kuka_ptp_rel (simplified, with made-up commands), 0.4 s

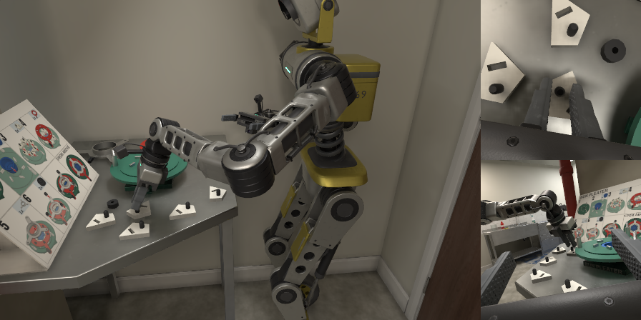R joints -46 -3 13 135 -66 64 -101, 256 -111 138, 60 76 24, 78 -63 5, 110. L joints 62 45 -73 100 -135 80 68, 532 226 43, 44 11 -89, 24 -97 0, 21. Torso joints 440. Base. Camera 281 953 514, -3 -90 -44, -100 3 -1

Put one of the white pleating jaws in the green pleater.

L: PTP_REL {A1 -1.27, A2 -0.37, A3 -0.57, A4 -0.86, A5 -1.28, A6 -1.45, A7 0.38}
